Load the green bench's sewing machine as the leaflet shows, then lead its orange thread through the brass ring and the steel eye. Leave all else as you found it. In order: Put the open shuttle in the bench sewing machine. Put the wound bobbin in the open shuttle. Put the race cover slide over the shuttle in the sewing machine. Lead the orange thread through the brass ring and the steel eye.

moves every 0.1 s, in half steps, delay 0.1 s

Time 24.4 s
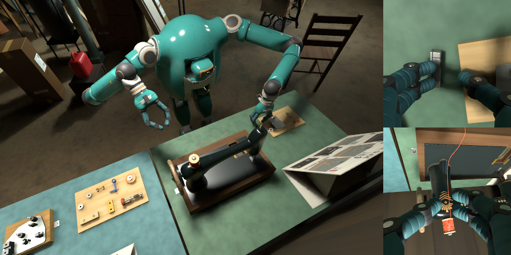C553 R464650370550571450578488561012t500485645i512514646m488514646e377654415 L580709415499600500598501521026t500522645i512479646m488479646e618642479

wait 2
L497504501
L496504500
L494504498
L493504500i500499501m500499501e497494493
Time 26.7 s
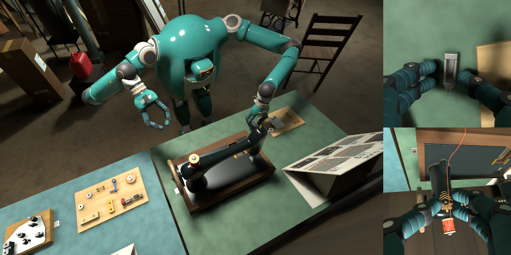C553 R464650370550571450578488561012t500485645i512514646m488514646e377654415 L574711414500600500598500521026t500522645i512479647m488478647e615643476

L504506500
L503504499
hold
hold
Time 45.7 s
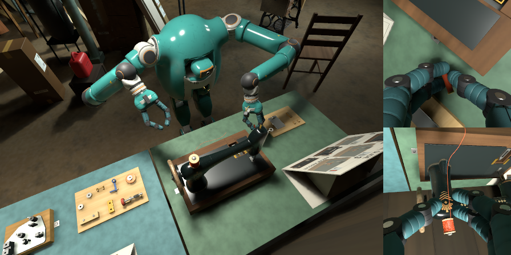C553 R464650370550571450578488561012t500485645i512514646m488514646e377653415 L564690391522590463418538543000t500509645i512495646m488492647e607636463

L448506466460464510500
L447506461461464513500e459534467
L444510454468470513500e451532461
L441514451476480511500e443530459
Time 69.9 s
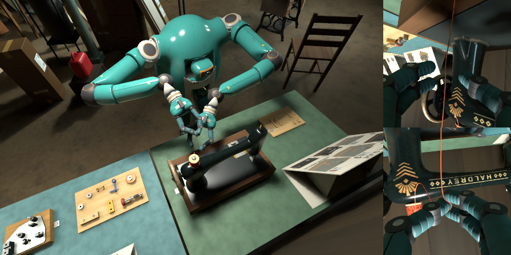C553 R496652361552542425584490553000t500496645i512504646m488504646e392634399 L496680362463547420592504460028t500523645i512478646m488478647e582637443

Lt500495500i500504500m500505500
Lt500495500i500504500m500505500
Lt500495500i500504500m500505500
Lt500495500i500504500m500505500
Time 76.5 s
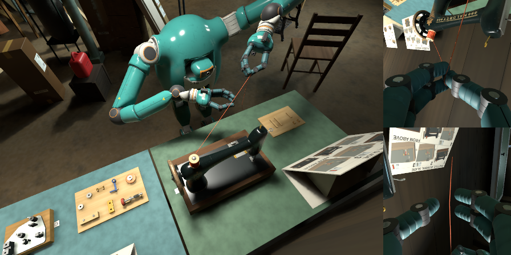C553 R533652400598508482518500598018t500482645i512517647m488517647e405670401 L546612395462547420593523470000t500503645i512495646m488496646e613588501

hold
hold
hold
hold
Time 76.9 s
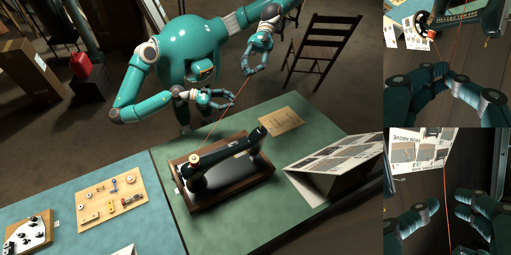C553 R533652400598508482518500598018t500482645i512517647m488517647e405670401 L546612395462547420593523470000t500503645i512495646m488496646e613588501

hold
hold
hold
hold
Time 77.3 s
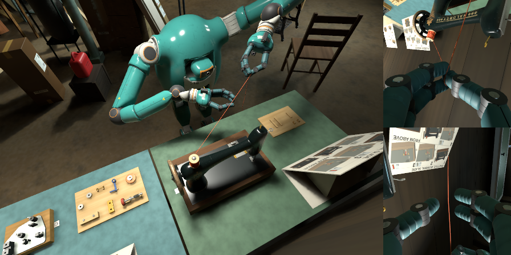C553 R533652400598508482518500598018t500482645i512517647m488517647e405670401 L546612395462547420593523470000t500503645i512495646m488496646e613588501

hold
hold
hold
hold
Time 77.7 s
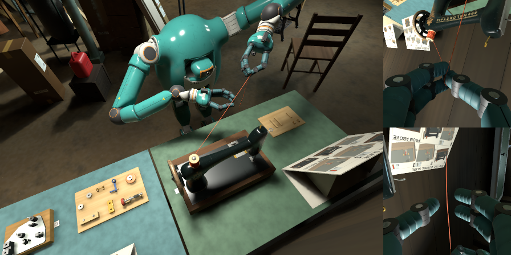C553 R533652400598508482518500598018t500482645i512517647m488517647e405670401 L546612395462547420593523470000t500503645i512495646m488496646e613588501

hold
hold
hold
hold
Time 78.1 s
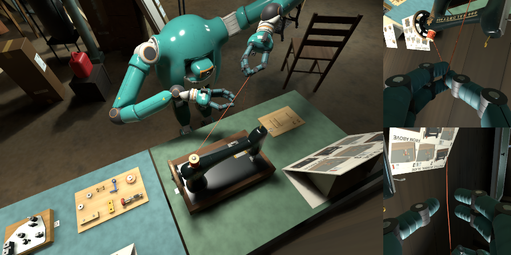C553 R533652400598508482518500598018t500482645i512517647m488517647e405670401 L546612395462547420593523470000t500503645i512495646m488496646e613588501

hold
hold
hold
hold
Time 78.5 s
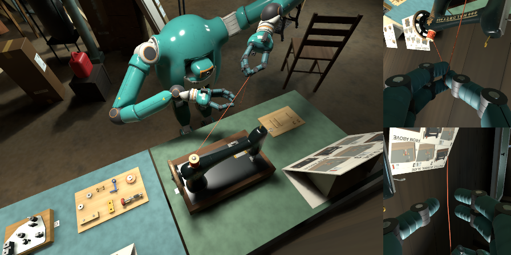C553 R533652400598508482518500598018t500482645i512517647m488517647e405670401 L546612395462547420593523470000t500503645i512495646m488496646e613588501

hold
hold
hold
hold
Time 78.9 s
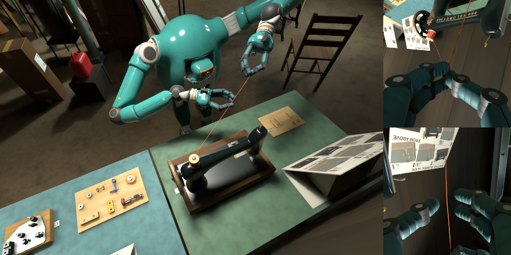C553 R533652400598508482518500598018t500482645i512517647m488517647e405670401 L546612395462547420593523470000t500503645i512495646m488497646e613588501

hold
hold
hold
hold
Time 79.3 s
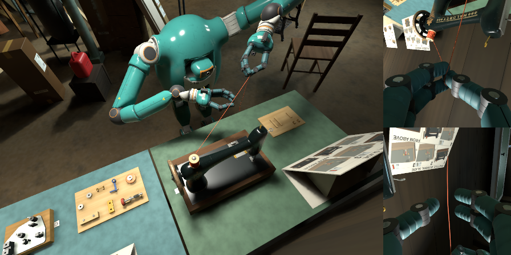C553 R533652400598508482518500598018t500482645i512517647m488517647e405670401 L546612395462547420593523470000t500503645i512495646m488497646e613588501

hold
hold
hold
hold
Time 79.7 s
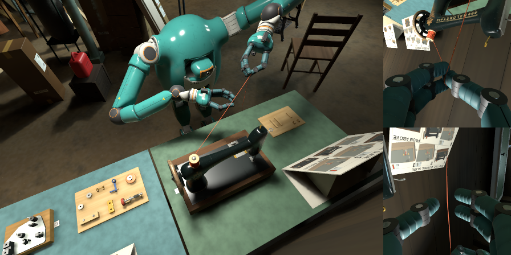C553 R533652400598508482518500598018t500482645i512517647m488517647e405670401 L546612395462547420593523470000t500503645i512495646m488497646e613588501

hold
hold
hold
hold
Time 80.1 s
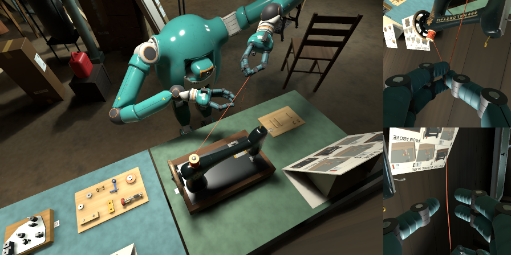C553 R533652400598508482518500598018t500482645i512517647m488517647e405670401 L546612395462547420593523470000t500503645i512495646m488497646e613588501

hold
hold
hold
hold
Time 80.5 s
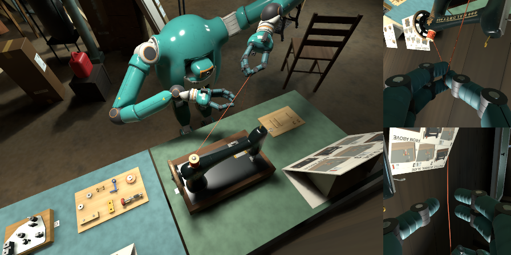C553 R533652400598508482518500598018t500482645i512517647m488517647e405670401 L546612395462547420593523470000t500503645i512495646m488497646e613588501

hold
hold
hold
hold
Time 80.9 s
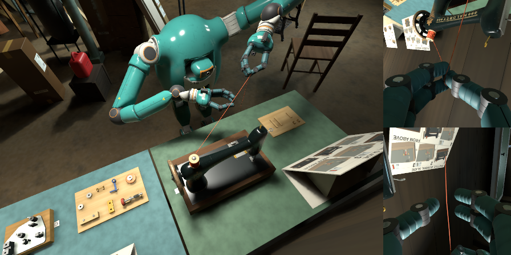C553 R533652400598508482518500598018t500482645i512517647m488517647e405670401 L546612395462547420593523470000t500503645i512495646m488497646e613588501

hold
hold
hold
hold
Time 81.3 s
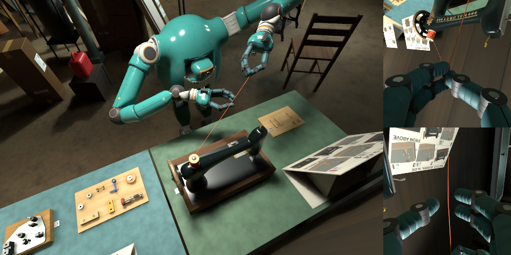C553 R533652400598508482518500598018t500482645i512517647m488517647e405670401 L546612395462547420593523470000t500503645i512495646m488497646e613588501

hold
hold
hold
hold
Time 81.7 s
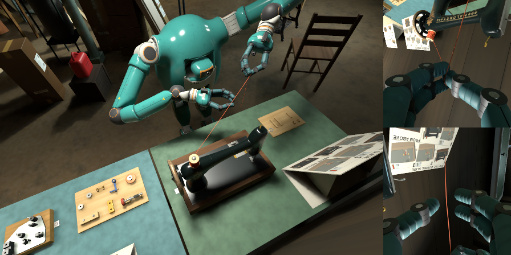C553 R533652400598508482518500598018t500482645i512517647m488517647e405670401 L546612395462547420593523470000t500503645i512495646m488497646e613588501

hold
hold
hold
hold
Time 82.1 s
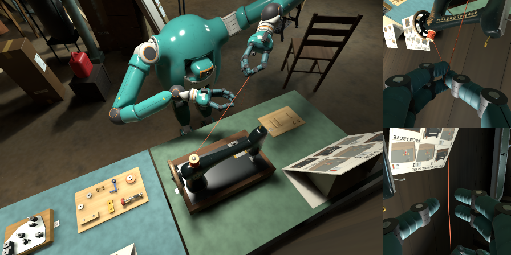C553 R533652400598508482518500598018t500482645i512517647m488517647e405670401 L546612395462547420593523470000t500503645i512495646m488497646e613588501

hold
hold
hold
hold
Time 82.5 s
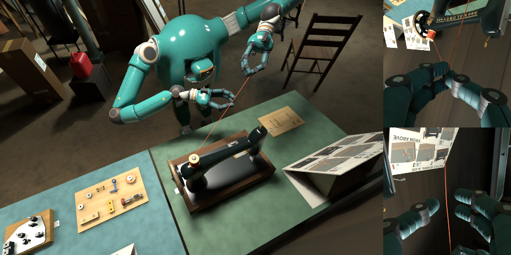C553 R533652400598508482518500598018t500482645i512517647m488517647e405670401 L546612395462547420593523470000t500503645i512495646m488497646e613588501

hold
hold
hold
hold
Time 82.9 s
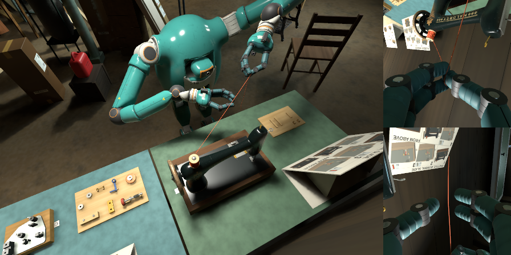C553 R533652400598508482518500598018t500482645i512517647m488517647e405670401 L546612395462547420593523470000t500503645i512495646m488497646e613588501

hold
hold
hold
hold
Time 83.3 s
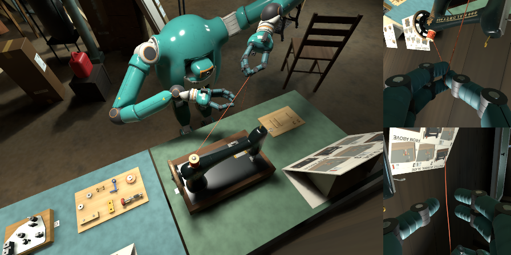C553 R533652400598508482518500598018t500482645i512517647m488517647e405670401 L546612395462547420593523470000t500503645i512495646m488497646e613588501

hold
hold
hold
hold
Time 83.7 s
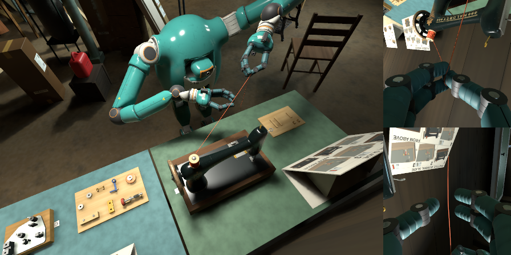C553 R533652400598508482518500598018t500482645i512517647m488517647e405670401 L546612395462547420593523470000t500503645i512495646m488497646e613588501

hold
hold
hold
hold
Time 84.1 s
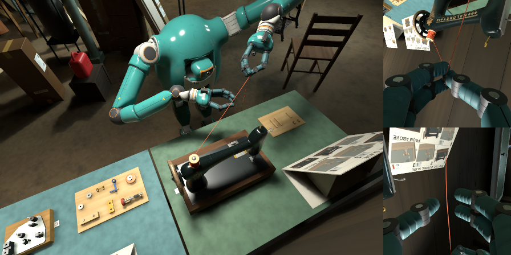C553 R533652400598508482518500598018t500482645i512517647m488517647e405670401 L546612395462547420593523470000t500503645i512495646m488497646e613588501

hold
hold
hold
R508502498501500498500t500501500i500499500m500499500
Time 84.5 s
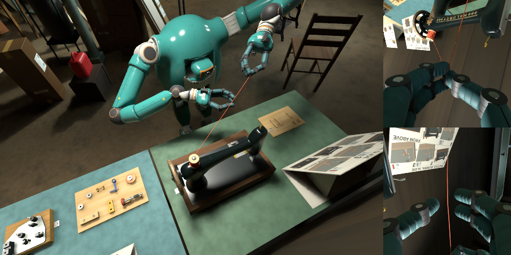C553 R533652400598508482518500598018t500482645i512517647m488517647e405670401 L546612395462547420593523470000t500503645i512495646m488497646e613588501

R518502497504502498500t500503499i500498499m500498499
R525502497t500500501i500499500m500499500
R528502497503500499500t500500501
R528502494503500499500
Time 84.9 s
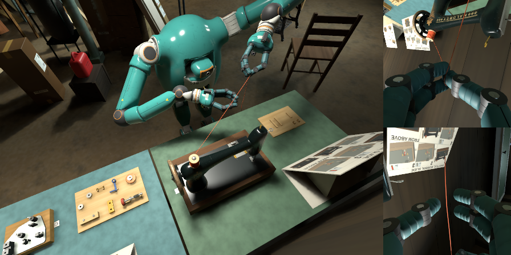C553 R537652400598507481519498598016t500483646i512516646m488516646e409673400 L546612395462547420593523470000t500503645i512495646m488497646e613588501

R525502495503500499500
R518502497t500500499
R511502498
R506500499
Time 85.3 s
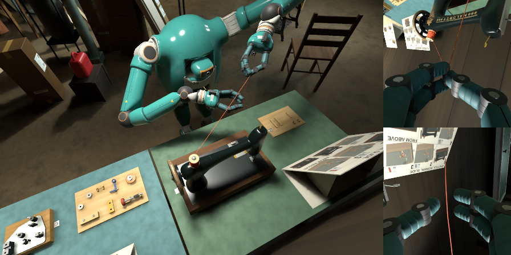C553 R542653399598507481519497598016t500483646i512516647m488516647e415674399 L546612395462547420593523470000t500503645i512495646m488497646e613588501

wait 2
Rt500503500i500496500m500496500
Rt500504500i500495500m500495500
Rt500504500i500495500m500495500
Rt500504500i500495500m500495500
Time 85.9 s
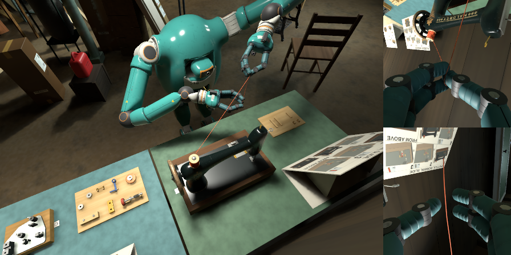C553 R542653399598507481519497598011t500485645i512513647m488513647e416674399 L546612395462547420593523470000t500503645i512495646m488497646e613588501

Rt500504500i500495500m500495500
Rt500504500i500495500m500495500
Rt500504500i500495500m500495500
Rt500504500i500496500
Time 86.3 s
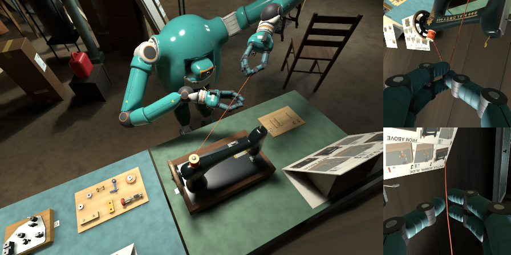C553 R542653399598507481519497598001t500489645i512508647m488508647e416674399 L546612395462547420593523470000t500503645i512495646m488497646e613588501

Rt500504501
Rt500502499i500497499m500497499
Rt500505498i500494498m500494498
Rt500508496i500492497m500492497
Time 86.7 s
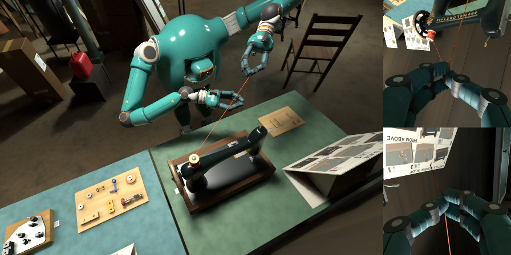C553 R542653398598507481519497598000t500493646i512504647m488505647e416674399 L546612395462547420593523470000t500503645i512495646m488497646e613588501

hold
hold
Rm500495498
Rt500506497
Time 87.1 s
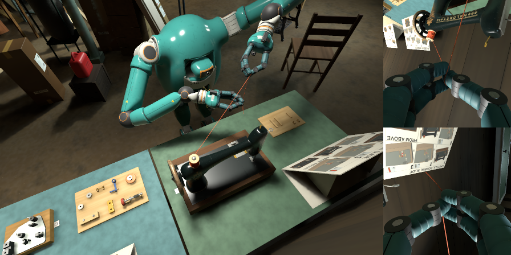C553 R542653398598507481519497598000t500496644i512501646m488501646e416674399 L546612395462547420593523470000t500503645i512495646m488497646e613588501

hold
hold
hold
hold
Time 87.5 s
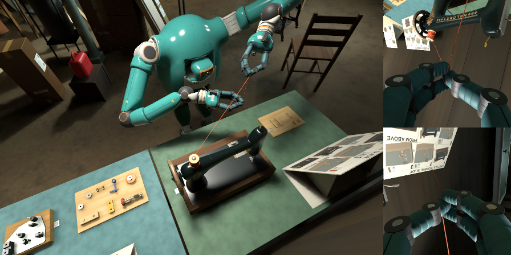C553 R542653398598507481519497598000t500496644i512501646m488500646e416674399 L546612395462547420593523470000t500503645i512495646m488497646e613588501

hold
L499506497506498499500t500495497i500504498m500505498
L499512494512496500500t500504500i500496500m500496500
L497520493517492499500t500517501i500485501m500484501e487486482
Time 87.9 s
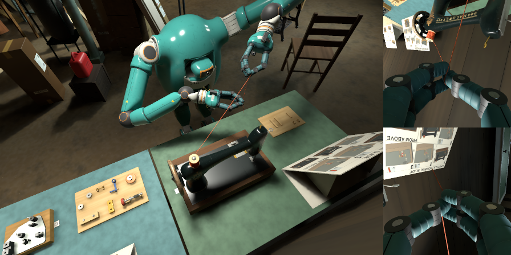C553 R542653399598507481519497598000t500496644i512501646m488500646e416674399 L546613395463548421593524471000t500503645i512495646m488497646e613587501

L497526493522490500500t500522501i500483501m500481500e484482480
L495528492523492501500t500519501i500484501m500482500
L497532491526492500500m500490500
L497530491524490499500
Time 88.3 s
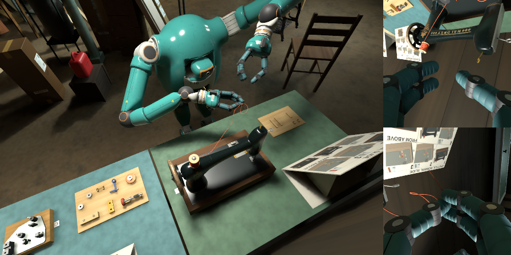C553 R542653399598507481519497598000t500496644i512501646m488500646e416674399 L546618393467560427594528481025t500522646i512480647m488480646e610585496

L497528491523490501500
L497528491523492501500
L497528491523492501500
L497524493519492500500
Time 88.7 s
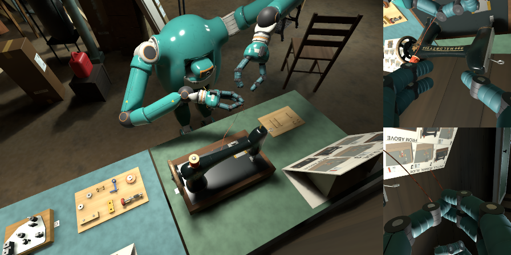C553 R542653399598507481519497598000t500496644i512501646m488500646e416674399 L545625392472572437595530493034t500526646i512475647m488476647e606583488

L498518496513496499500
L499508497507498500500
hold
L500500500
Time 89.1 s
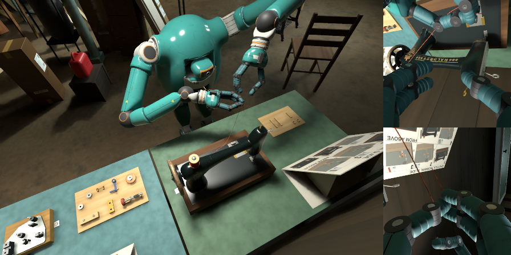C553 R542653398598507481519497598000t500496644i512501646m488500646e416674399 L545629391474579444595531500034t500526646i512475647m488476647e604583484

hold
hold
hold
hold
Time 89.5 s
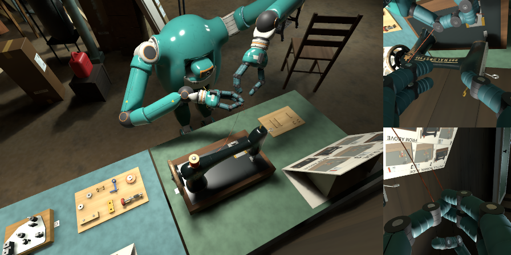C553 R542653399598507481519497598000t500496644i512501646m488500646e416674399 L545629391474579444595531500034t500526646i512475647m488476647e604583484

hold
hold
hold
hold
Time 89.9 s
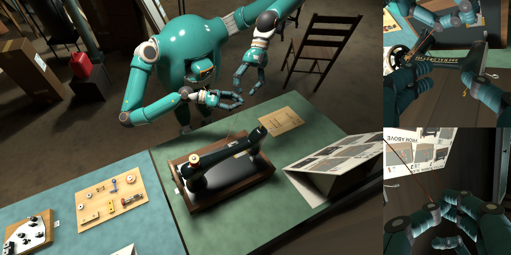C553 R542653398598507481519497598000t500496644i512501646m488500646e416674399 L545629391474579444595531500034t500526646i512475647m488476647e604583484

hold
hold
hold
hold
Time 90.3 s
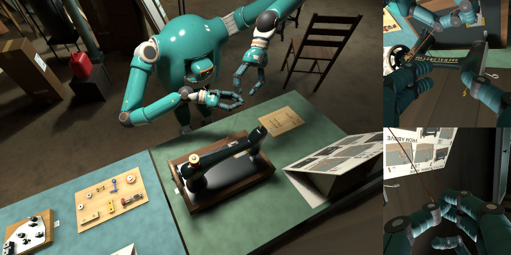C553 R542653398598507481519497598000t500496644i512501646m488500646e416674399 L545629391474579444595531500034t500526646i512475647m488476647e604583484

hold
hold
hold
hold
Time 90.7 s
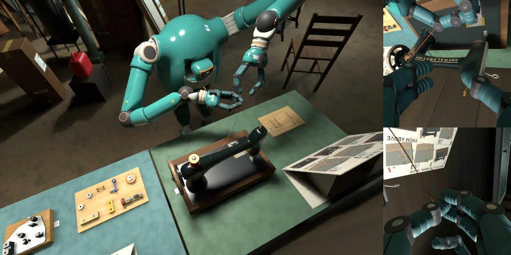C553 R542653398598507481519497598000t500496644i512501646m488500646e416674399 L545629391474579444595531500034t500526646i512475647m488476647e604583484

hold
hold
hold
hold
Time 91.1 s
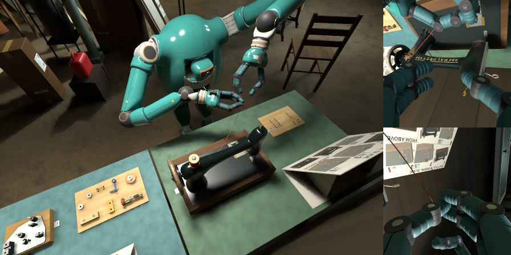C553 R542653398598507481519497598000t500496644i512501646m488500646e416674399 L545629391474579444595531500034t500526646i512475647m488476647e604583484

hold
hold
hold
hold
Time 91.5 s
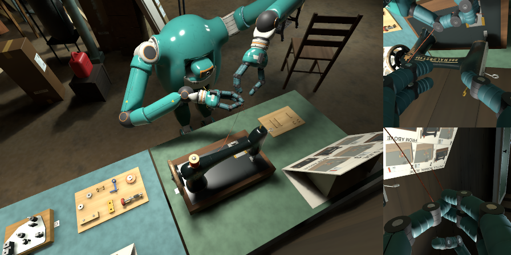C553 R542653398598507481519497598000t500496644i512501646m488500646e416674399 L545629391474579444595531500034t500526646i512475647m488476647e604583484

hold
hold
hold
hold
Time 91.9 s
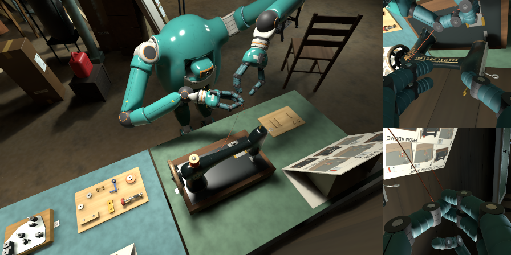C553 R542653398598507481519497598000t500496644i512501646m488500646e416674399 L545629391474579444595531500034t500526646i512475647m488476647e604583484

hold
hold
hold
hold
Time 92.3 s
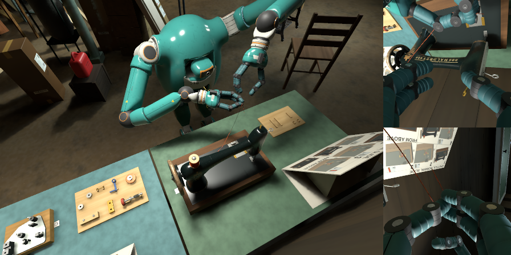C553 R542653398598507481519497598000t500496644i512501646m488500646e416674399 L545629391474579444595531500034t500526646i512475647m488476647e604583484

hold
hold
hold
hold
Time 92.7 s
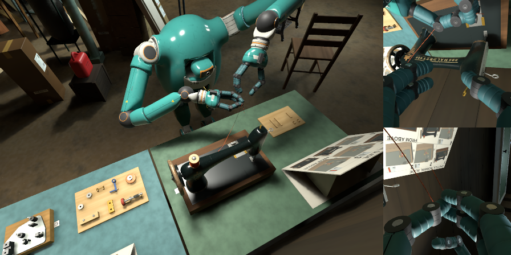C553 R542653398598507481519497598000t500496644i512501646m488500646e416674399 L545629391474579444595531500034t500526646i512475647m488476647e604583484

hold
hold
hold
hold
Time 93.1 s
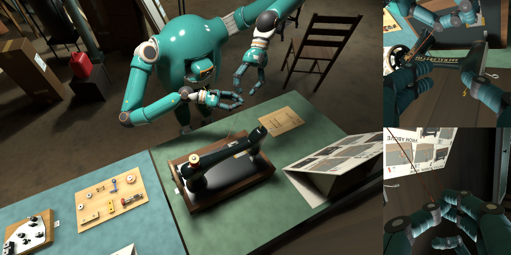C553 R542653398598507481519497598000t500496644i512501646m488500646e416674399 L545629391474579444595531500034t500526646i512475647m488476647e604583484

hold
hold
hold
L502496504t500491500i500509500m500509500
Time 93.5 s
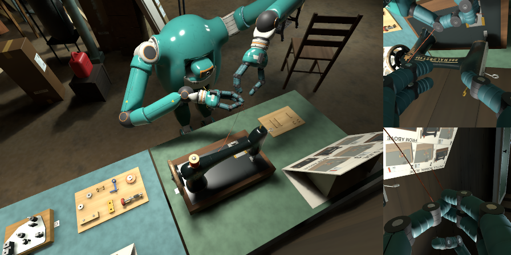C553 R542653398598507481519497598000t500496644i512501646m488500646e416674399 L545629391474579444595531500034t500526646i512475647m488476647e604583484

L505492508t500497499i500502499m500502499
L507488512t500494498i500505499m500505499
L509484513t500494500i500506500m500505500e502490516
L510482514500498500500t500496500i500504500m500504500
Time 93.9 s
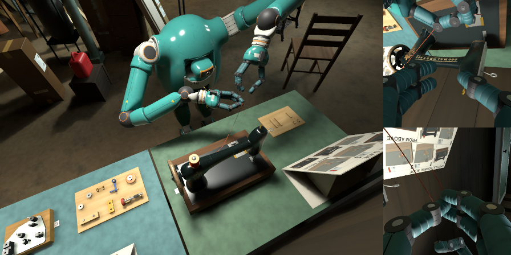C553 R542653398598507481519497598000t500496644i512501646m488500646e416674399 L546628392474579444595531500025t500521645i512480646m488480646e604583485

R498498499 L511482512500496500500t500497501i500504501m500504501
R492496495504502500500 L516486508503494502500t500499500i500502500m500501500
R484486488511502498500 L521482501502490504500t500495499i500504499m500503499
R481484485529506495500 L523486491503484507500t500499499i500502499m500502499
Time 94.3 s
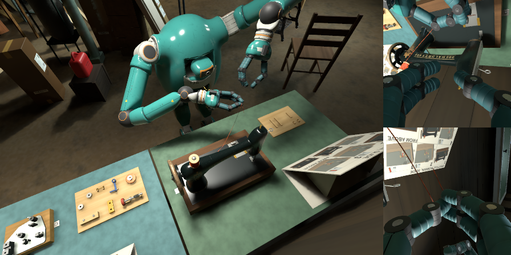C553 R541652398598507481520496598000t500496644i512501646m488500646e415673399 L548624395475579444595531503015t500517645i512484647m488484647e605582489

R481484485548512495500 L522492481503482509500t500496499i500504499m500504499
R484484488556512494500 L518498476503482509500t500500501i500501500m500499500
R486486489556512493500 L516500475502482508500t500497499i500502499m500501499
R487488487555512492500 L515500476502482508500t500502501i500498501m500499501
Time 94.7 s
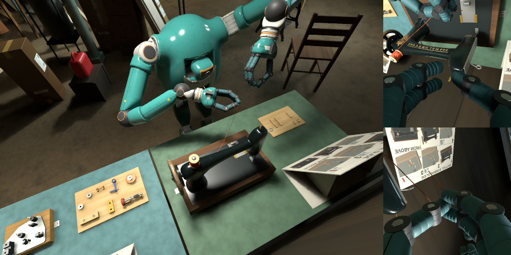C553 R537649395597510477525465590000t500496644i512501646m488500646e414675400 L553622391478579443592537515009t500513645i512488646m488487646e605582488

R489490488556512491500 L513500480503482509500
R490492486557512489500 L513502480505482510500
R491490487556512491500 L512502481502484511500
R491490487556514491500 L512500481502484511500e493494493
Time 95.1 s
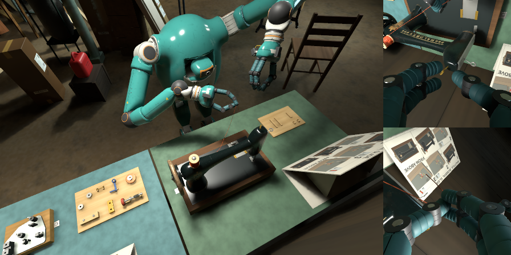C553 R535646392595514474529429564000t500496644i512501646m488500646e418680402 L556622387480579442586543529012t500515645i512486647m488486647e604582486

R493492488554514490500 L512500481505482510500
R493494488555514488500e535526508 L511500483505482510500
R494494487555514488500 L510502485505484510500
R494494487555514488500 L510500485505484510500
